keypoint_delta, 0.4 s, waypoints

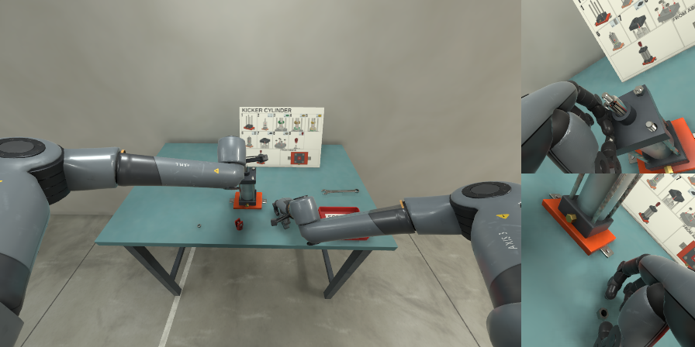R 82 631 428, -1 100 0, -24 0 97, 16, tips 17 24 108, 26 69 109, 6 43 75, -13 40 66. L -86 477 505, 0 100 0, 25 0 -97, 2, tips 18 -31 107, 25 -55 109, 6 -45 63, -14 -43 56. Base. Head 0 42. Camera 639, 0 67 74, 100 0 0

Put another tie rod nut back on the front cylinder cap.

R500510500501500497499500506t500500500i500500500m500500500r500500500 L500501499500500504502500495t502484492i499516489m500501501r500501500 B500500500 E500500
